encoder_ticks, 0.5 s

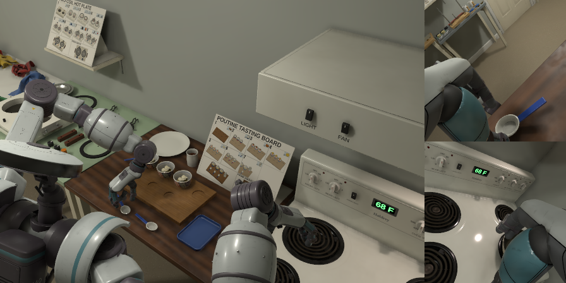R joints 109 122 -55 131 -100 92 -121, 341 -639 327, -1 0 -100, 63 -78 0, 119, tips 21 -14 152, 30 130 154, 6 130 155. L joints 138 23 -123 112 128 -88 -139, 509 73 67, 0 -1 -100, 85 -53 1, 30, tips 21 -23 153, 22 -93 155, 9 -54 93. Torso joints 453. Camera -456 -780 1248, 74 34 -58, 41 -91 -1
3292,3433,1422,3543,906,3095,675,119,21,-14,152,30,130,154,6,130,155,3618,2313,648,3326,3505,1052,462,30,21,-23,153,22,-93,155,9,-54,93,453

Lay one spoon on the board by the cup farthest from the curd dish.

3292,3432,1422,3543,906,3095,675,119,21,-14,152,30,130,154,6,130,155,3599,2307,643,3321,3491,1055,461,30,21,-23,153,22,-93,155,9,-54,93,453
